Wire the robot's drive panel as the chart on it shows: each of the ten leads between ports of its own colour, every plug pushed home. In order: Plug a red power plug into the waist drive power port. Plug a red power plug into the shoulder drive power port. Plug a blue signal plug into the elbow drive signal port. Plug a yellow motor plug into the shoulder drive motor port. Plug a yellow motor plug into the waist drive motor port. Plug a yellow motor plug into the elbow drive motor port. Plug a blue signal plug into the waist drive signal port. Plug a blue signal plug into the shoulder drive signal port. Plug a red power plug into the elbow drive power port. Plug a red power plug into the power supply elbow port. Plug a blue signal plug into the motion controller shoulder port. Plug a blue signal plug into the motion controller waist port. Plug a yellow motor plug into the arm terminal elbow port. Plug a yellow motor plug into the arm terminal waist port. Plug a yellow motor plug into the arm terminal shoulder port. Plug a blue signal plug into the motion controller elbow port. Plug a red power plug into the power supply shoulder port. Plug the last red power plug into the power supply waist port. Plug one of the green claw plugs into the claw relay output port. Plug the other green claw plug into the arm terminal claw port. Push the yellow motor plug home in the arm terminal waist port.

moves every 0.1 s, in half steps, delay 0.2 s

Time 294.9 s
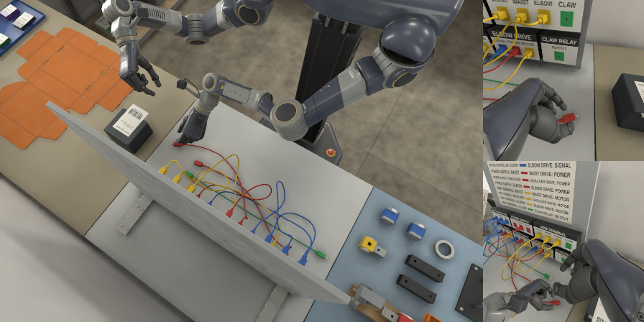C567 R427695394553579468469483406012t515528624i515566626m507543574r490540566l479539559e452712468 L435749381440580504507500600012t515473625i515434625m506457574r490460566l478461560e525683361

Le483452519
Le489464516
hold
hold
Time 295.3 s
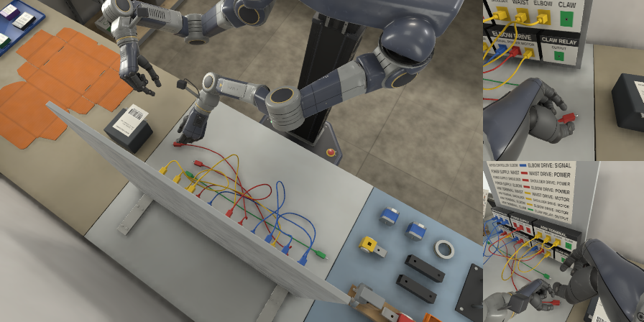C567 R427695394553579468469483406012t515528624i515566626m507543574r490540566l479539559e452712468 L435749381440580504507500600012t515473625i515434625m506457574r490460566l478461560e522673364

hold
L501516492
L499530484500498500500e508536499
L499532486
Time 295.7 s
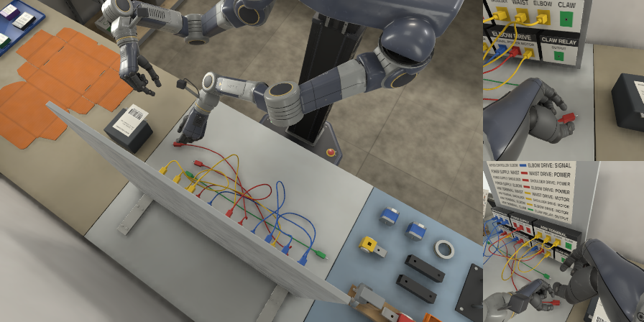C567 R427695394553579468469483406012t515528624i515566626m507543574r490540566l479539559e452712468 L435750380440580504507500600012t515473625i515434625m506457574r490460566l478461560e522674364

L500530488500498500500
L501524494
L502518498
L502512500
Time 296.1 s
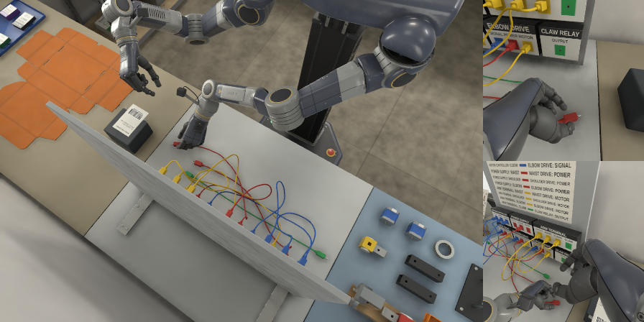C567 R427695393553579468469483406012t515528624i515566626m507543574r490540566l479539559e452712468 L435757377440580503505500600012t515473625i515434625m506457574r490460566l478461560e523681365

L502510500
hold
hold
Lt500496500i500504500
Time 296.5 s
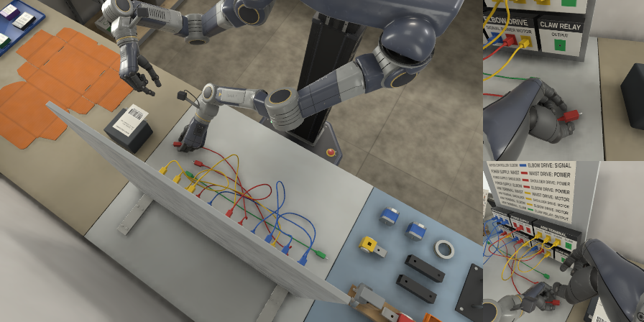C567 R427695394553579468469483406012t515528624i515566626m507543574r490540566l479539559e452712468 L434760377440580503506500600012t515472625i515434625m506457574r490460566l478461560e523682366

Lt499495500i500505500
hold
Lt500495500i501505500
Lt500495500i501505500
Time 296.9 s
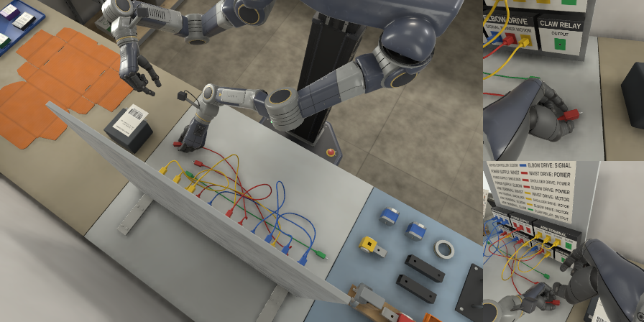C567 R427695394553579468469483406012t515528624i515566626m507543574r490540566l479539559e452712468 L435760377440580503505500600006t515469625i515438625m506457574r490460566l478461560e523682366

Lt500495500i501505500
Lt499495498i500504498
Lt500489496i501510496m500500498r500500498l500500498
Lt501484494i502514494m500500497r500500497l501500497
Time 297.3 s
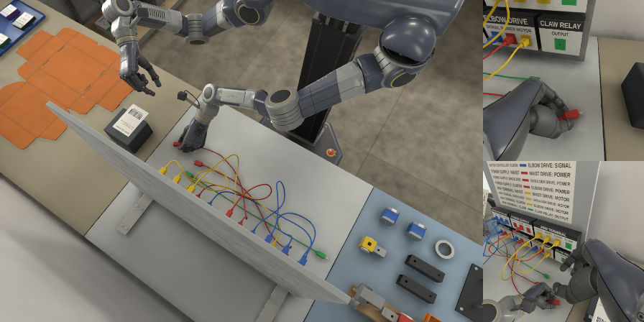C567 R427695394553579468469483406012t515528624i515566626m507543574r490540566l479539559e452712468 L435760377440580503505500600003t516467625i516441626m506457574r490460566l478461560e523682366

Lt501490497i502509497m500500497
Lt500493498i501507498m500500497r500500497l501499497
L502492500m500500497r500500497
L502486500m500500497l500500498
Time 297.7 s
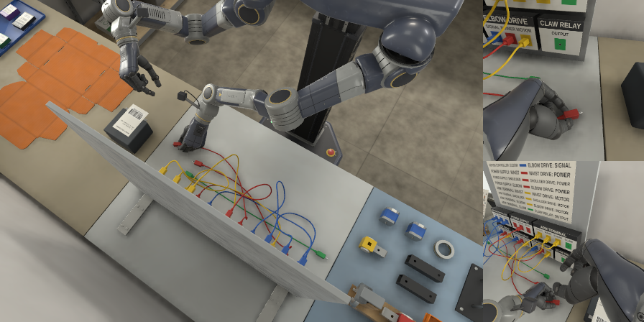C567 R427695394553579468469483406012t515528624i515566626m507543574r490540566l479539559e452712468 L435760377440580503505500600002t515465624i516441625m507456571r490460563l479460556e523682366

L502472500t501493498m500500497r500500497l500500498
L502464502
L502474502m500500497l500499498
Lm500500497r499499498
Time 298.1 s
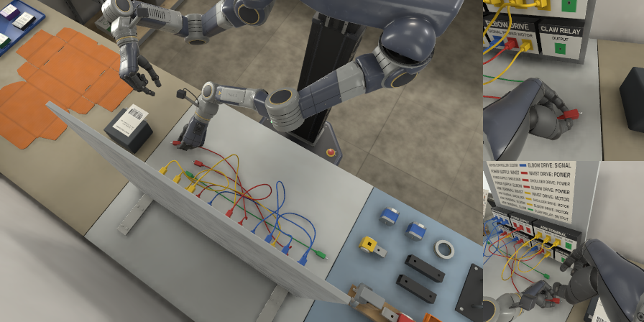C567 R427695394553579468469483406012t515528624i515566626m507543574r490540566l479539559e452712468 L434755377440580503505500600002t515466624i516441625m507456567r491460559l479460554e523680364

hold
L502498500
Lm500499499r500498499l500499499
L502498502e502514500
Le509532494
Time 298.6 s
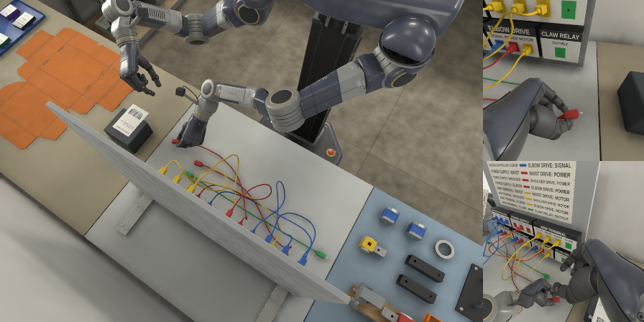C567 R427695394553579468469483406012t515528624i515566626m507543574r490540566l479539559e452712468 L434754377440580503505500600002t515466624i516441625m507456564r490459557l478459552e523679363

Le517544491
Le519548492
Lt501492497i501508497e518548499
Le519546503
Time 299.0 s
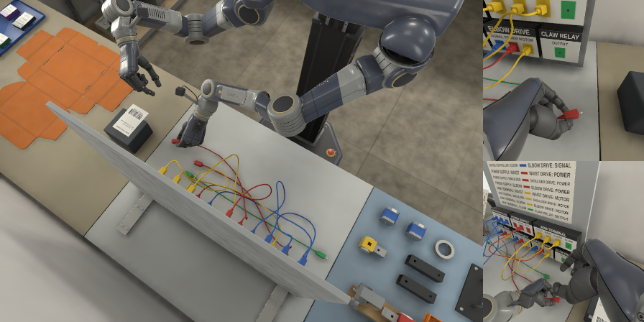C567 R427695394553579468469483406012t515528624i515566626m507543574r490540566l479539559e452712468 L434754377440580503506500600003t515466624i516441625m507455564r490458557l478458551e527687361

Lt501493498i501507498e517544505
Le518544509
Le519542513
Le517540517
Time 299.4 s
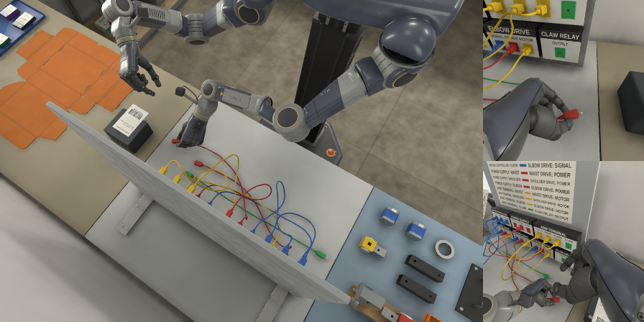C567 R427695394553579468469483406012t515528624i515566626m507543574r490540566l479539559e452712468 L434754377440580503505500600003t515466624i516441625m507455564r490458557l478458551e531698362

Le518540519
Le517538523
Le517534525
L502498502e515532528
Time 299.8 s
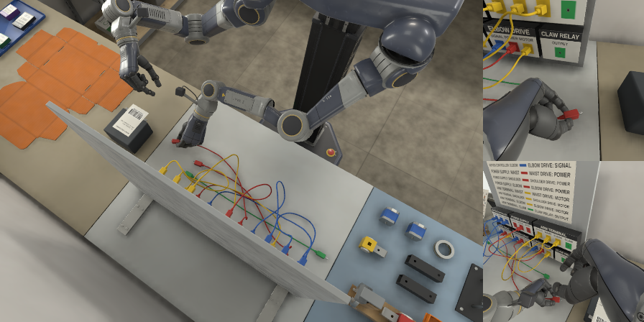C567 R427695394553579468469483406012t515528624i515566626m507543574r490540566l479539559e452712468 L434754377440580503505500600003t515466624i516441625m507455564r490458557l478458551e535706366

Le516530530
L502498502e514528532
Le512524532
Le512522532
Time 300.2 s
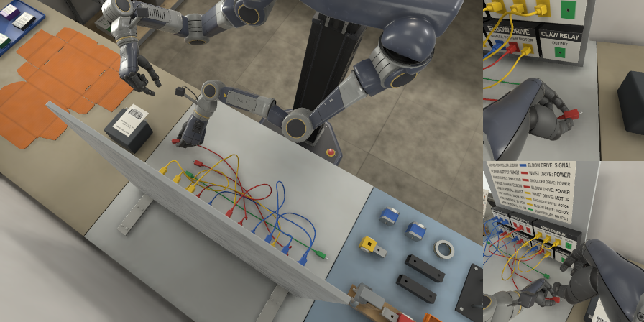C567 R427695394553579468469483406012t515528624i515566626m507543574r490540566l479539559e452712468 L434754377440580503506500600003t515466624i516441625m507455564r490458557l478458551e539713372

Le510518535
Le511516537
Le509514537
Le509512537
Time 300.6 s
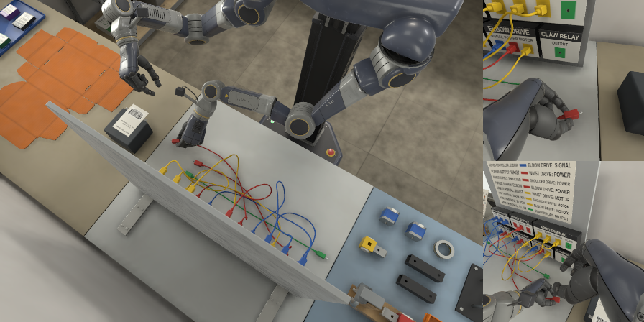C567 R427695394553579468469483406012t515528624i515566626m507543574r490540566l479539559e452712468 L434754377440580503506500600003t515466624i516441625m507455564r490458557l478458551e542718380

Le507510537
Le507506537
Le505504538
Le505502538
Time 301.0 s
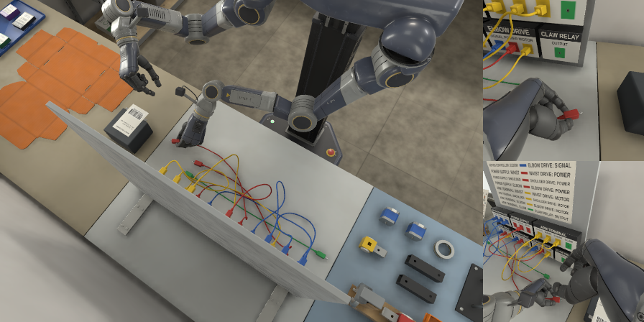C567 R427695394553579468469483406012t515528624i515566626m507543574r490540566l479539559e452712468 L434754377440580503506500600003t515466624i516441625m507455564r490458557l478458551e544720388

Le503500538
Le503498538
L505496503e503498538
L521490525500496500500e513504536
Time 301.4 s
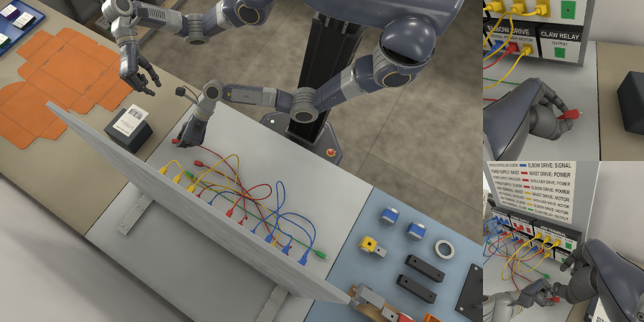C567 R427695394553579468469483406012t515528624i515566626m507543574r490540566l479539559e452712468 L434754377440580503506500600003t515466624i516441625m507455564r490458557l478458551e545721396

L544480553500492500500
L572472568500488500500t501491498i501509497
L592466570500484500500t502490497i502511496
L606468533500484500500t502488496i502513495m500500499r500499499
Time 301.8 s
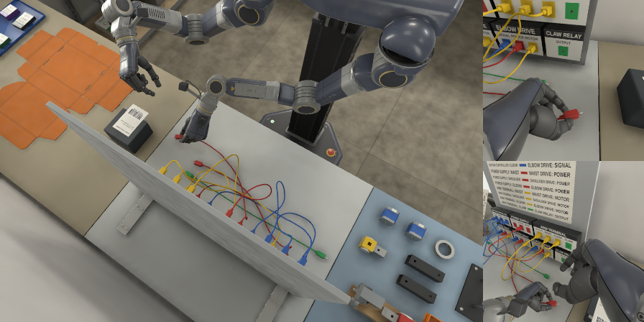C567 R427695394553578468469483406012t515528624i515566626m507543574r490540566l479539559e452712468 L441751385440580501502500600003t515466624i516441625m507455564r490458557l478458551e551724403

L613472485500484500500t502486495i502514495
L613478453500484500500t502484495i503515495
L610480437500486498500t502484494i503516494
L610480433500486498500
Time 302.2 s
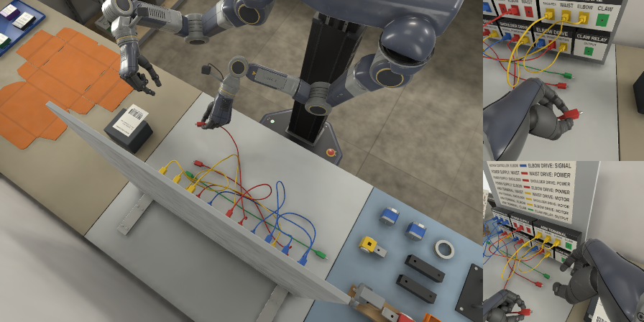C567 R427695394553578468469483406012t515528624i515566626m507543574r490540566l479539559e452712468 L464744388440580494490500599002t516465624i516442625m507455563r490457556l478458551e566732402

L610480433500486500500
L608482433500488500500
L607482431500486498500
L609482431500486498500
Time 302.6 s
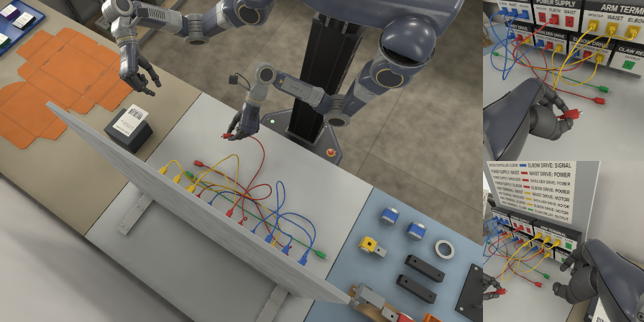C567 R427695394553578468469483406012t515528624i515566626m507543574r490540566l479539559e452712468 L488740373441580488480500598002t516465624i517442625m507455563r490457556l478458551e583738394

L610482433500486500500
L607480431500486500500
L601476428500484500500
L567460421500472498500
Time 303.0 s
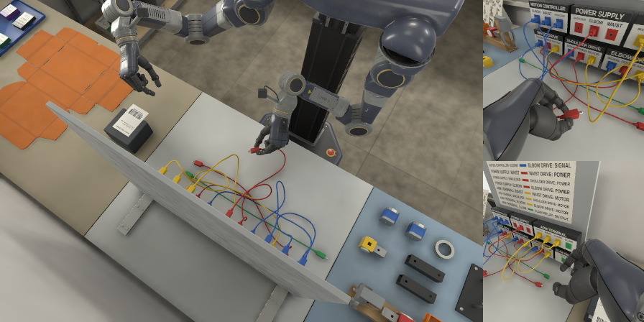C567 R427695394553578468469483406012t515528624i515566626m507543574r490540566l479539559e452712468 L512736357443580482470500595002t516465624i517442625m507455563r490457556l478458551e600738386

L523442414498460498500t502486496i502515495
L482438416498454500500t502485495i502515494e350498548
L457442421500454500500i502516494
L442452419500454498500t502484495
